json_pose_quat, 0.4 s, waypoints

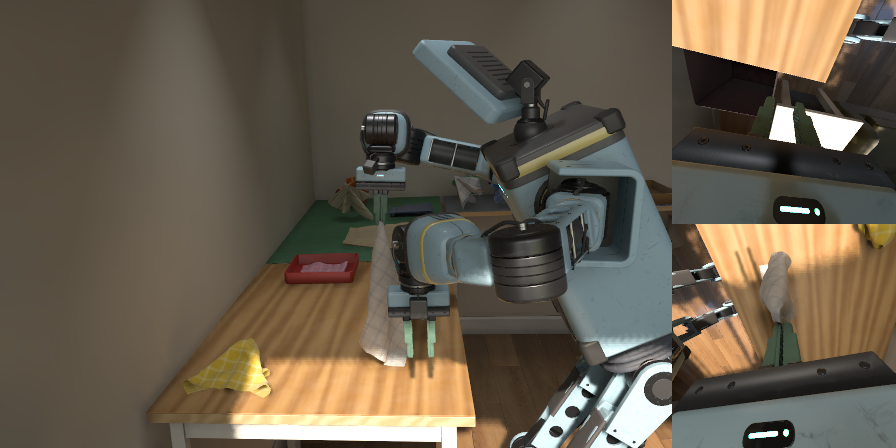R 430 -32 1101, 5 2 -100, 100 0 5, 2. L 344 291 923, -1 0 -100, -100 0 1, 28. Base. Camera 331 1433 1430, 13 -97 -22, -99 -12 -6
{"right": {"position": [0.430, -0.032, 1.101], "rotation": [0.012, 0.708, 0.706, 0.026], "gripper": 0.002}, "left": {"position": [0.344, 0.291, 0.923], "rotation": [0.003, 0.709, -0.706, -0.003], "gripper": 0.028}, "base": [0.000, 0.000, 0.000]}

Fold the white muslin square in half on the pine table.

{"right": {"position": [0.445, -0.063, 1.161], "rotation": [0.032, 0.707, 0.705, 0.048], "gripper": 0.000}, "left": {"position": [0.344, 0.291, 0.922]}}
